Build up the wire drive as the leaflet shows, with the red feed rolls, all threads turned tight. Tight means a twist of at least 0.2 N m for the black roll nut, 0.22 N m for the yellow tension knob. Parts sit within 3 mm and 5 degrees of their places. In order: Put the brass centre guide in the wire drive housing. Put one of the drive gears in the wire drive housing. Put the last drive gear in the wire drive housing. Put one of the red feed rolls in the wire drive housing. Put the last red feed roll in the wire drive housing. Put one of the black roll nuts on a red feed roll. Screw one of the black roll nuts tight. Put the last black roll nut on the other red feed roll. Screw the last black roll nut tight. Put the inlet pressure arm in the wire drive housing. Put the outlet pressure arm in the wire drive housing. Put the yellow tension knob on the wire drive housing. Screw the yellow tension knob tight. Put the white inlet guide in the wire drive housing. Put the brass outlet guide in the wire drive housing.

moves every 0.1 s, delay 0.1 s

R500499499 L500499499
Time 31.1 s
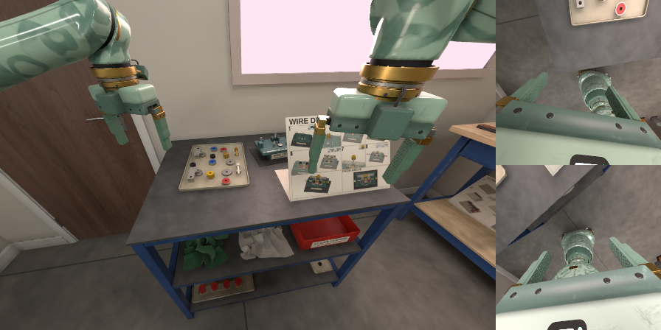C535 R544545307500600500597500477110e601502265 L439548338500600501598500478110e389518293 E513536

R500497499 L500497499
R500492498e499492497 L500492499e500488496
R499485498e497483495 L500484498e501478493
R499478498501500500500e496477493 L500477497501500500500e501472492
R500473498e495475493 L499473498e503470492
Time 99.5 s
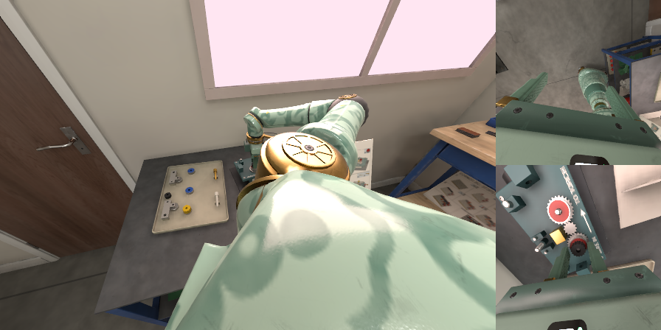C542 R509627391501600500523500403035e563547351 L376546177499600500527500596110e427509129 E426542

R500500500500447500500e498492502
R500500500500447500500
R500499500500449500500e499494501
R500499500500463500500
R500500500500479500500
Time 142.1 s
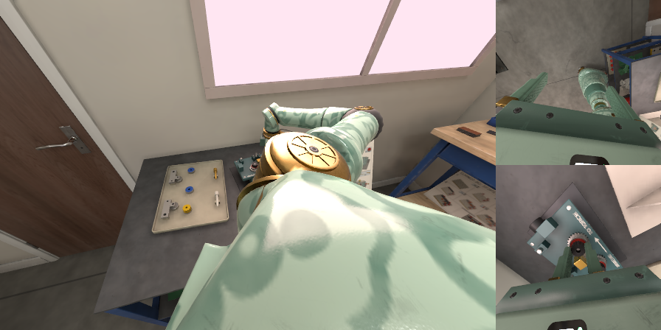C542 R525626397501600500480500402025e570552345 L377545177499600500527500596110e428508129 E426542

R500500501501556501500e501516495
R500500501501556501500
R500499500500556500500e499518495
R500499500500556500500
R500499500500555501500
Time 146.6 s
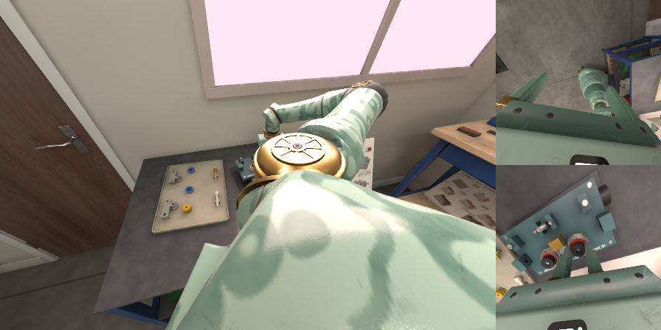C542 R525626397500600500599500512025e568539348 L377545177499600500527500596110e428508129 E426542

hold
R499500500500504500500
R499500500500522500500
R499500500500542500500e502505498
R499500501500551500500
R499500501500554501500e502508498
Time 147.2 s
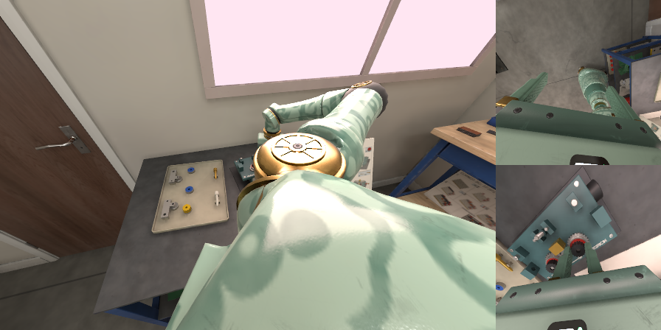C542 R525626397500600501598500482025e568540348 L377545177499600500527500596110e428508129 E426542

R499500501500554501500e502510499
R499500501500554501500
R499500501500554501500e502510498
R499499502500554500500
R499499502501554500500e503512496
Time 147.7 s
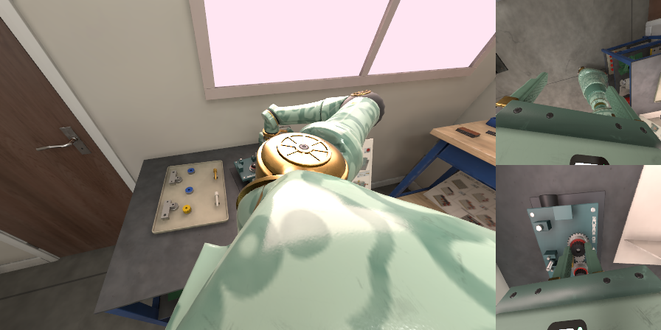C542 R525627397500600500542500409025e568545347 L377546177499600500527500596110e427509129 E426542

R499499502501554501500
R500499502501554501500
R500499502501553501500e503511497
R500499501501554500500
R500499501501555500500e502515495
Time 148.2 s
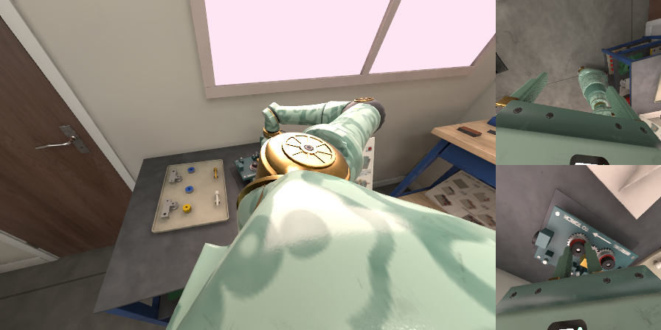C542 R525626397501600499449500414025e570548346 L377544177499600500527500596110e428508129 E426542

R500499501501554500500
R500499501501553501500
R500499501501554501500e501513496
R500499500500554500500e500518495
R500499500500554500500
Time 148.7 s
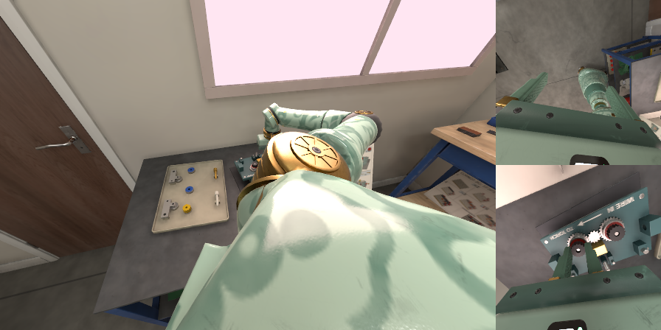C542 R525626397500600500400500494025e571555344 L377545177499600500527500596110e428508129 E426542

R500499500500554501500
R500499500500553501500e499516495
R499499500500553501500
R499499499501553501500e499510497
R499499499501553501500e501500499
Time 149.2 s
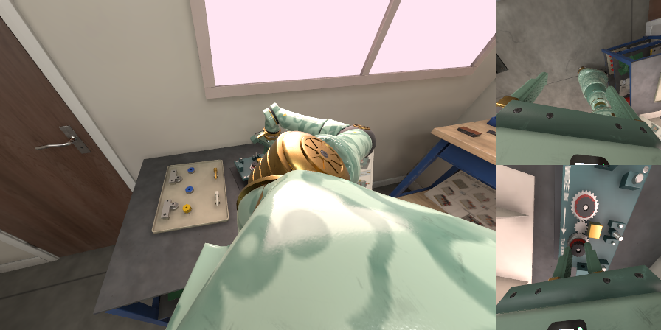C542 R525627397500600499439501579024e570564341 L377545177499600500527500596110e428508129 E426542

R498499499500553501500
R498499499499550501500e500500500
R498499499500531501500
R498499499500512500500
hold
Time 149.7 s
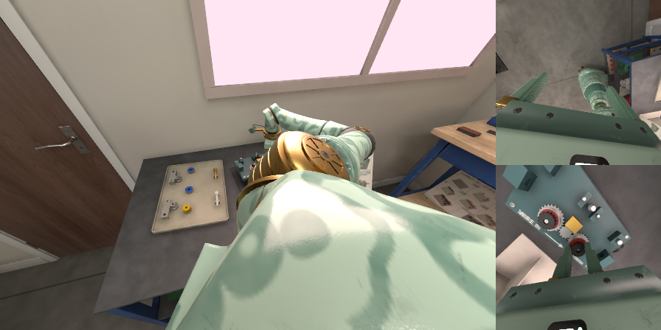C542 R525627397500600500519500598024e570564341 L377545177499600500527500596110e428508129 E426542

hold
R498499499500499501510
hold
hold
hold
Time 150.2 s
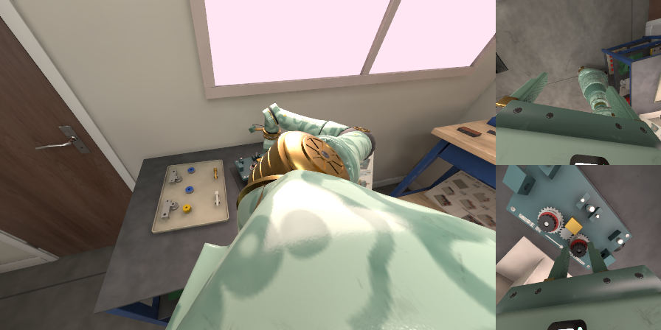C542 R524627396500600500521500598034e570564341 L377545177499600500527500596110e428508129 E426542

R501500500500496500500
R502500500500478500500
R502499501500458500500e501488504
R502499500500448500500
R501499500500447499500
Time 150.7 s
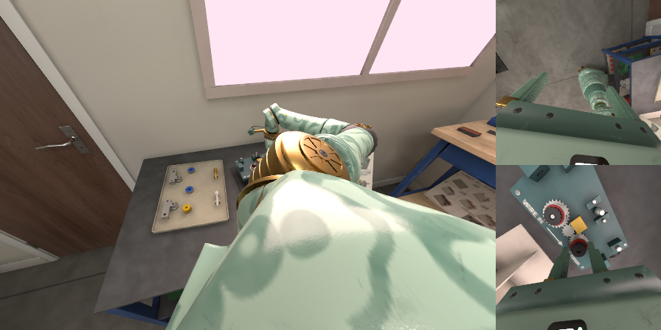C542 R525627397499600500490500600034e571561342 L377545177499600500527500596110e428508129 E426542

R501499500500446499500e500484505
R501499500500446500500
R501499500500446500500e500488503
R500499501500446500500
R500499501500446500500e498489504
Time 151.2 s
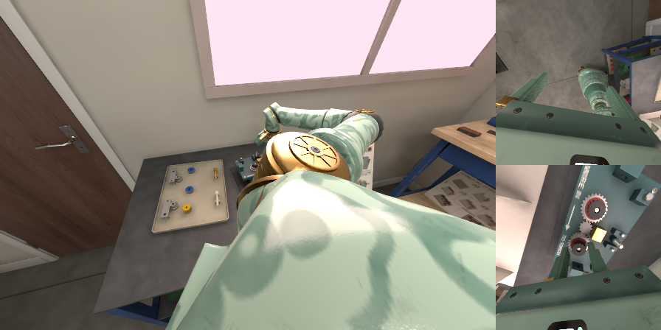C542 R526626397500600499412500547034e571553344 L377545177499600500527500596110e428508129 E426542

R500500500500446500500
R500500500500447500500e498490503
R500500500500446500500
R500499500500446500500e498490503
R500499500501447500500
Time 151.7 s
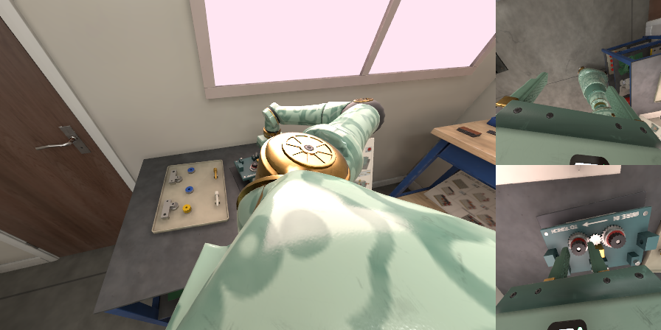C542 R525626397500600499412500452034e570547346 L377545177499600500527500596110e428508129 E426542

R500499500501447500500e499492501
R500500500500446500500
R499500500500446500500e497493503
R499499500500446500500
R500500499500446500500e498493502
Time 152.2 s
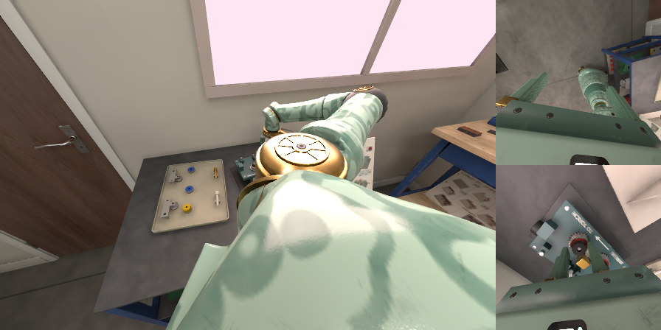C542 R525625397500600501491501400034e569542347 L377544177499600500527500596110e428508129 E426542

R501500499500450500500
R500500500500463500500
R500501500500478500500e499499501
R500501500500490500500
R500501500500497500466
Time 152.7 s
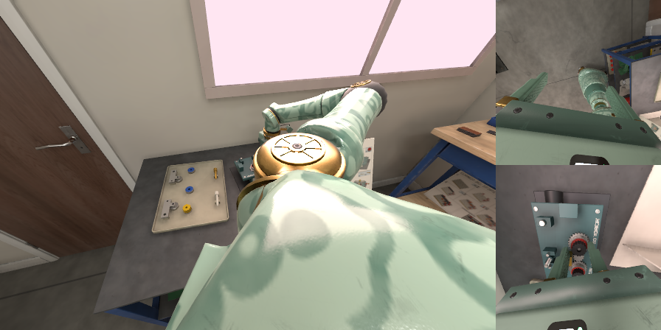C542 R525626397500600500562500421034e568539348 L377545177499600500527500596110e428508129 E426542

hold
R500500500
hold
R499500501500504500500
R499500501501523500500
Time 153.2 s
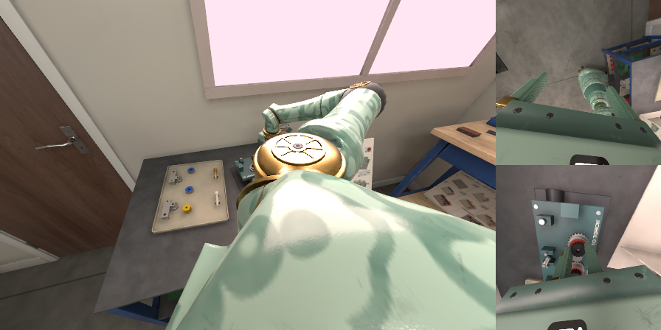C542 R525627397500600500564500423024e567540348 L377545177499600500527500596110e428509129 E426542

R500500501501544500500e502506498
R500500501500554500500
R500500502500556501500e503509497
R500500502500557501500e503511498
R500500502501557500500
